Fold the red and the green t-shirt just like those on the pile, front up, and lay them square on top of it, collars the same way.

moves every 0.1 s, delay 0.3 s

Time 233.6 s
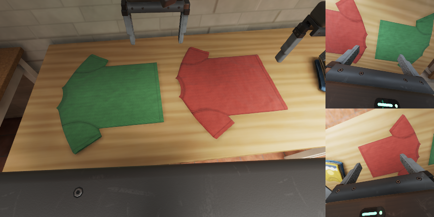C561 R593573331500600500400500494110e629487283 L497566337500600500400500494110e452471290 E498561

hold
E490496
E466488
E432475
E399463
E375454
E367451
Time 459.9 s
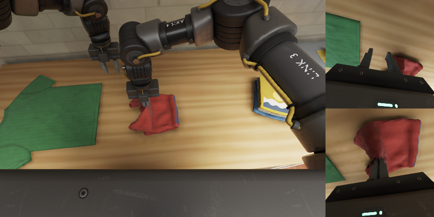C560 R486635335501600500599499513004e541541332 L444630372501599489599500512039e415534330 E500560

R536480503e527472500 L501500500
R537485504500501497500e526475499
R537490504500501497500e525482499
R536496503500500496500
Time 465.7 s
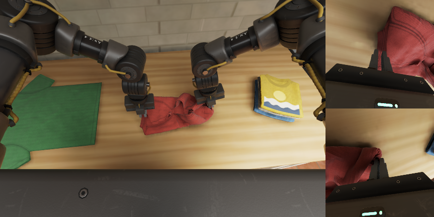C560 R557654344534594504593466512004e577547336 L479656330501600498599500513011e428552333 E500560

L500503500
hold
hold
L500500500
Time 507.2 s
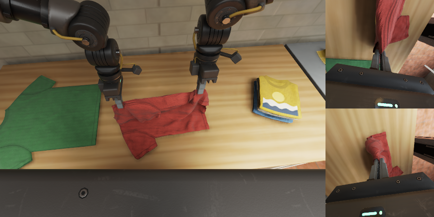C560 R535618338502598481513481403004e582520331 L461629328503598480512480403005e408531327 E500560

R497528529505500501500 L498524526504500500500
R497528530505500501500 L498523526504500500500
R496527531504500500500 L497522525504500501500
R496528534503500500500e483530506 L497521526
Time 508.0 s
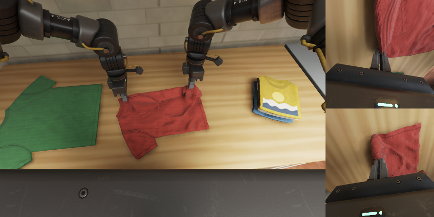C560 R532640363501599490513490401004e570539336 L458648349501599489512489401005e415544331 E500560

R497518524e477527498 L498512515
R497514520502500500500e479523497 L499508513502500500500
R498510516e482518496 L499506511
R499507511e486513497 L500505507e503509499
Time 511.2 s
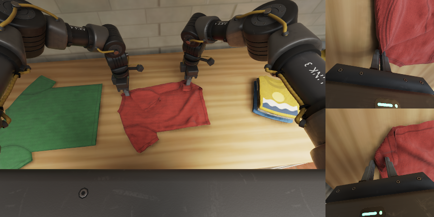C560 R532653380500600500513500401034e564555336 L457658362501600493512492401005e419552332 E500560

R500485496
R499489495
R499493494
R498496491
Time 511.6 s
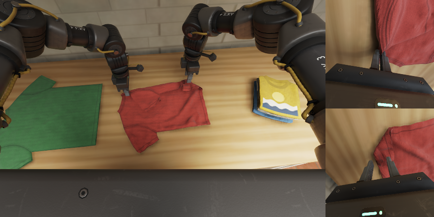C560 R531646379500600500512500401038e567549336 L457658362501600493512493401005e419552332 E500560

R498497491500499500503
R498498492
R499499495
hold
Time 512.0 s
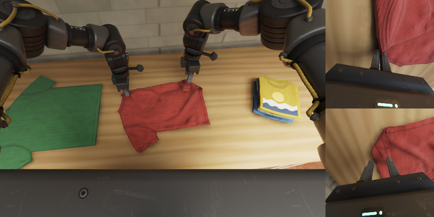C560 R531644376500600500512500401039e569547336 L457658362501600493512493401005e420552332 E500560

hold
hold
hold
hold
R500502499
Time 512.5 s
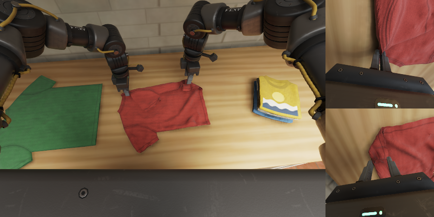C560 R531644375500600500513500401041e570547336 L457658362501600493512493401005e420552332 E500560

R499504498501501500500
R499507496503501501500
R498509494504500501500
R498512493504499501500
R497513493505500500500
R498514494506500500500
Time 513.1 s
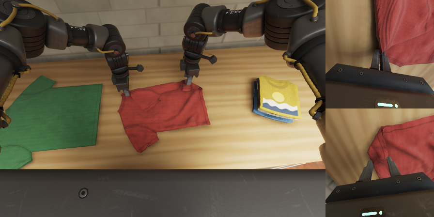C560 R530646374499600504512504401041e573549336 L457658362501600493512493401005e420552332 E500560

R498513495506500501500
R499513497504500501500
R500512498503500501500e501504500
R500512499502500500500e498504500
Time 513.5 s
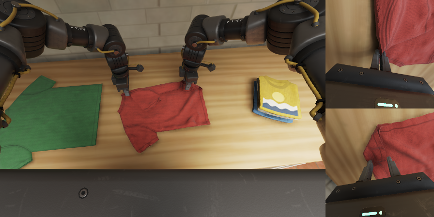C560 R529651371499599511512511401041e575552336 L457658362501600493512493401005e420552332 E500560

R500511499e498506500
R500510499
R500508500
R500506500
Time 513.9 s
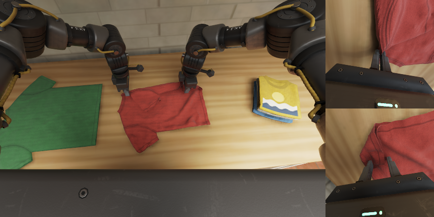C560 R529656371498599514512514402041e575554336 L457658362501600493512493401005e420552332 E500560

R500504500
hold
hold
hold
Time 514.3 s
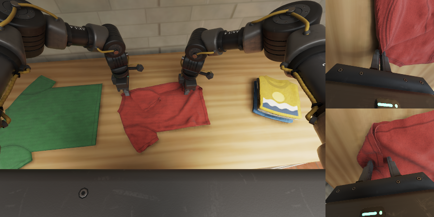C560 R529659371498599514512514402041e575556336 L457658362501600493512493401005e419552332 E500560

hold
R500500500500500500495
hold
R499500501500500500495
hold
R500500502500500500495
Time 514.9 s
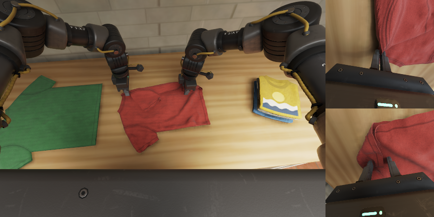C560 R529659371498599514512514402036e575556336 L457658362501600493512493401005e419552332 E500560

hold
R500500502500500500495
hold
R499500501500500500495
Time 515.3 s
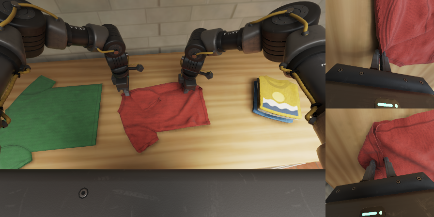C560 R529659371498599514512514402027e574556336 L457658362501600493512493401005e420552332 E500560

R500500501
R500500501500500500495
R500500501
R500500501500500500497
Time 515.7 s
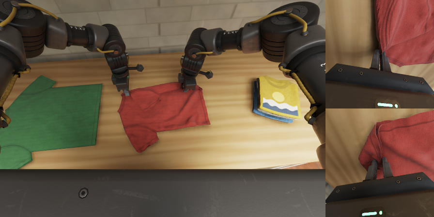C560 R529659372498599514512514402017e574557336 L457658362501600493512493401005e419552332 E500560

R500500502
R500500502500500500497
hold
R500500500500500500504
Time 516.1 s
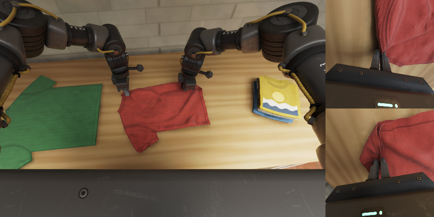C560 R529659372498599514512514402008e574557336 L457658362501600493512493401005e419552332 E500560

R500500500500500500497
hold
R500500500500500500497
hold
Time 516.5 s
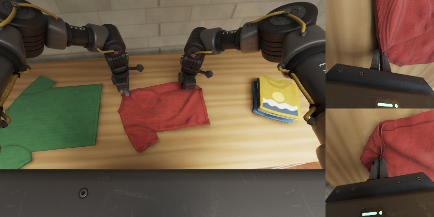C560 R529659373498599514512514402005e573557336 L457658362501600493512493401005e419552332 E500560

hold
hold
R500500500500500500504
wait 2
R500499500500499500500
hold
R501497500500498500500
R502495500500496500500
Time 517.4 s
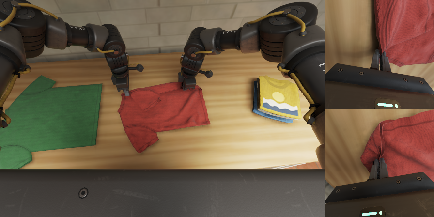C560 R529659373498599514512514402004e573557336 L457658362501600493512493401005e419552332 E500560

R503492501499495499500
R503490502499494499500
R504489502498492499500
R505489501498491499500
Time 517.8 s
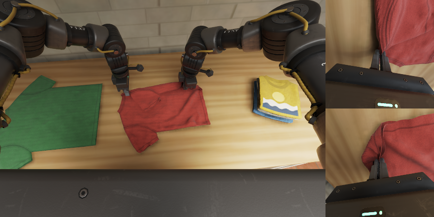C560 R530657373498599513517513402004e574555336 L457658362501600493512493401005e419552332 E500560

R506490501498491499500
R507491500498491498500
R508493500498490498500
R507494501499488498500
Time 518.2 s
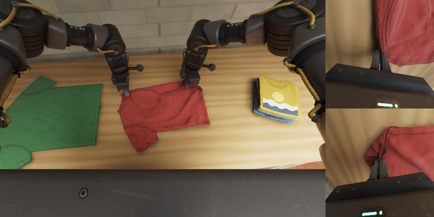C560 R531653374498599511528511405004e575551336 L457658362501600493512493401005e420552332 E500560

R508496500499486499500
R509496500500484499500
R511496500500483499500
R510496500500483499500
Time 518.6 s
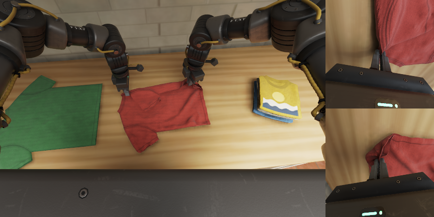C560 R534650374499600508543508410003e576548336 L457658362501600493512493401005e420552332 E500560

R511497500499483498500
R511498499499483498500
R511498500500483499500
R511498500500484499500e511498499
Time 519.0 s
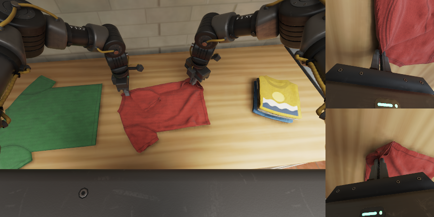C560 R538649374499600508563507423003e579546336 L457658362501600493512493401005e419552332 E500560

R511499500500483499500
R510500499500483498500
R510500499500484498500e508499499
R508500499500484499500e509504498
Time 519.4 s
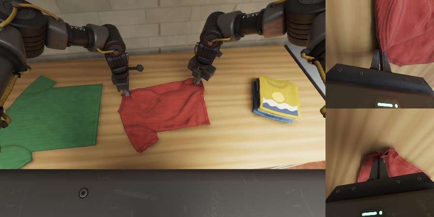C560 R543649374499600507580505440003e582545335 L457658362501600493512493401005e420553332 E500560

R508502499499484499500
R508503498499485499500
R508503498500485499500
R508504497500484499500e509502499
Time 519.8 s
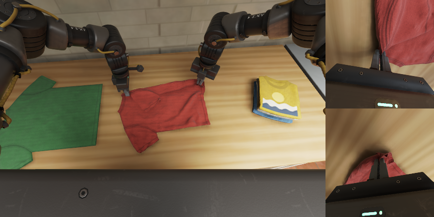C560 R546649374499600507591504459003e585545335 L457658362501600493512493401005e420552332 E500560

R507505496500484499500e510506499
R507507496500485499500
R506508496500485499500
R507508496500485499500e506505499
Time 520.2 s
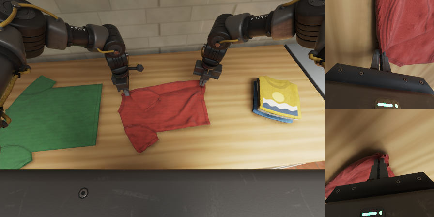C560 R550651373499600506598502480003e588546334 L457658362501600493512493401005e420553332 E500560

R506507495499486499500e507509499
R505507496499488499500
R504506497500491499500
R502505498500493500500
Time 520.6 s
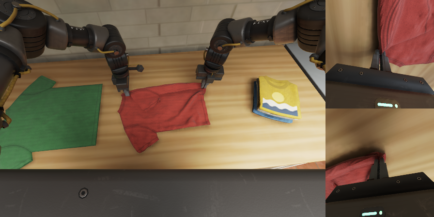C560 R552654371499600506600501500003e590549334 L457658362501600493512493401005e420553332 E500560

R501503498500495500500
R501502498500496500500
R501501499
R501500500
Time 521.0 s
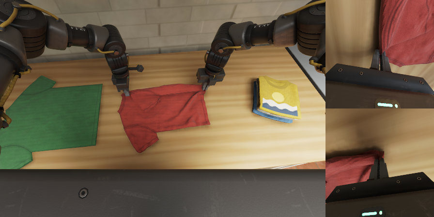C560 R553656370499600505599500511003e590550333 L457658362501600493512493401005e420553332 E500560

hold
hold
hold
hold
hold
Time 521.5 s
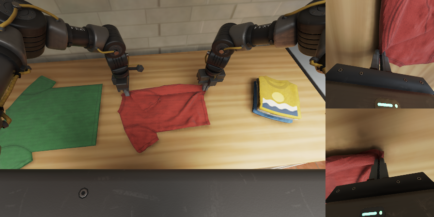C560 R553656370499600505599500512003e591550333 L457658362501600493512493401005e420553332 E500560

hold
R500498500
R500497502
R499494504
R499491506501500500500
R498487509
R498485511502500500500
R497484512
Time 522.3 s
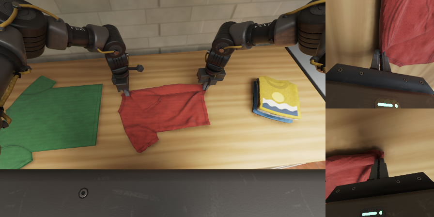C560 R553655371499600505599500512003e590549333 L457658362501600493512493401005e420553332 E500560

R497485512502500500500
R497485514502500500500
R497486515502500500500
R497486515502500500500
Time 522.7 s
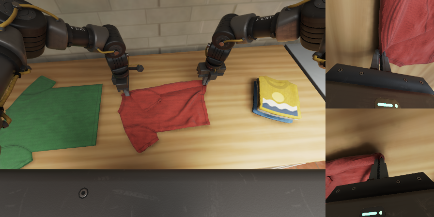C560 R552649376499600507599500512003e589545334 L457658362501600493512493401005e420553332 E500560

R497487514502500500500
R496487515504500500500
R496488517505500500500
R496489517505500500500
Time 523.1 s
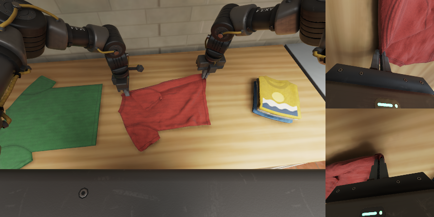C560 R551644381499600510599500512003e587543334 L457658362501600493512493401005e420553332 E500560

R496490517505500501500
R496492515504500501500
R497493513504500500500
R498495508
